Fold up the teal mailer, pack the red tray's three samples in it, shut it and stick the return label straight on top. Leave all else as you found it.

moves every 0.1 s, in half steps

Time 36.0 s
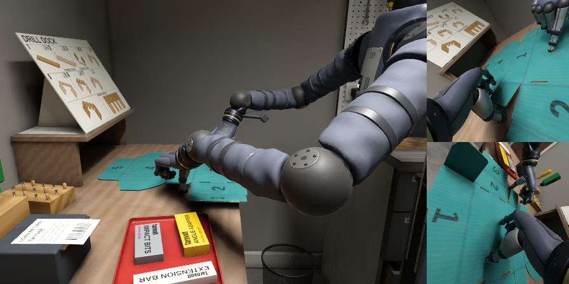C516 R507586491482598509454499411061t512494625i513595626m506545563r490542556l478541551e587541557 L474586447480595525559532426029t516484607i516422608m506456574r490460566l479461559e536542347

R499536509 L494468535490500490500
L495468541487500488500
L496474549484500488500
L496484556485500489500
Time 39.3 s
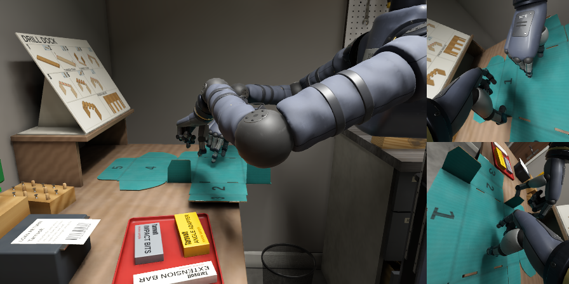C516 R506580494483598509454500411027t516517627i516576629m506544570r490541563l479540557e586538559 L489569469487599502552509415040t515491615i515415617m506456574r490460566l479461559e523533368

R485478524498504499500t500488497i500512497m500500503r500500503l500499502 L553498526490512503500t500505508i500496507
R474494536495506496500t499478498i499525497 L551498529490512503500t500503504i500498504
R467502545494508495500t499479499i499522498 L551498529489510505500t500505506i500496506
R464508546492508497500t500501499i500502499 L552498527489510505500t500502504i500498504
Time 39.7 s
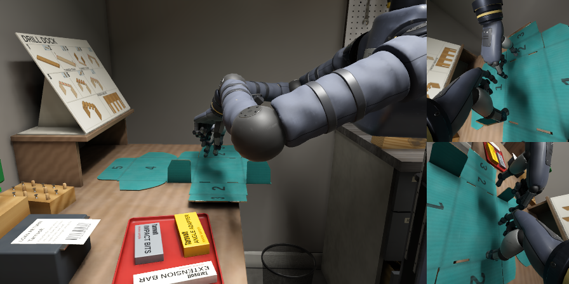C516 R500578502486599506450498414050t515503625i515592626m506544574r490540566l478539559e585535560 L500568475484599496544503410049t515496623i515409624m506456574r490460566l479461559e521532374

R464510546494508498500t501521499i501481501m500500498r500500498l501501498 L544508522492510501500t500505503i500496502
R463510547495510496500t500500498i500497496m500500501r500499500l501500501 L531522515494508501500t501502501i500499500
R462510549494510495500t500497493i500500493m500500501 L516540509t501506500i500495500
R463510547494510495500t500497499i500501500m500500501r500500501l500500501 L505550504t500503500i500497500
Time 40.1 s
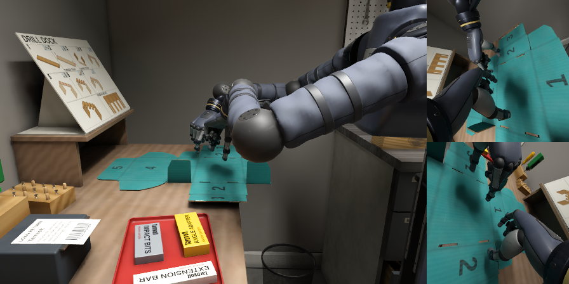C516 R492581512490599501444495418040t515510621i516585621m506544574r490540566l479539560e583536559 L506574477483598493540500408055t516501624i515405625m506456574r490460566l479461559e522534378

R463510547495510496500t500495499i500503499 L500552500500500500500t499506500i500495500
R465508549495508496500t500500495i500498492 L500546500i500496500
R465510549495508496500t500499493i500500492 L501536498t500504500
R463510547495510496500t499503491i499498492 L501522498
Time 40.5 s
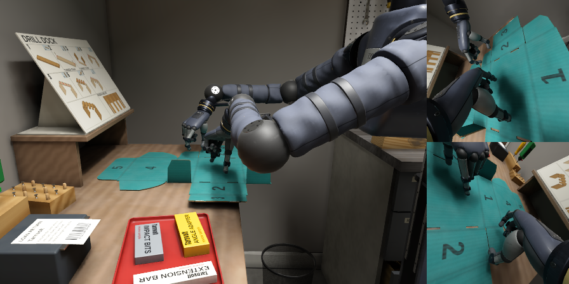C516 R484583523493600498438494422039t515510617i516583616m506544574r490540566l479539559e579536556 L506583477483598493540500408063t515507624i515400625m506456574r490460566l479461559e524539378

R467508545495510496500t500504492i500496493 L498512499
R472508539495508496500t501505492i501495493 L500504500
R480506528497504498500t500505498i500497500
R488502516498502499500t500509498i501492499m500500498r500500498l500500498
